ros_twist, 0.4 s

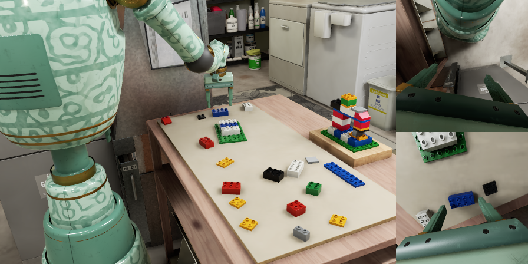R 487 -420 812, 1 1 -100, -14 99 1, 75. L 244 32 789, 0 0 -100, 0 100 0, 110. Base. Camera -903 -473 1321, 91 10 -41, 7 -99 -8

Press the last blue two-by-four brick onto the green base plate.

right_twist: {linear: {x: 0.000, y: -0.001, z: -0.069}, angular: {x: 0.00, y: 0.03, z: -0.02}}
right_gripper: {position: 0.075}
left_twist: {linear: {x: 0.000, y: 0.000, z: 0.000}, angular: {x: 0.00, y: 0.00, z: 0.00}}
left_gripper: {position: 0.110}
cmd_vel: {linear: {x: 0.000, y: 0.000}, angular: {z: 0.000}}
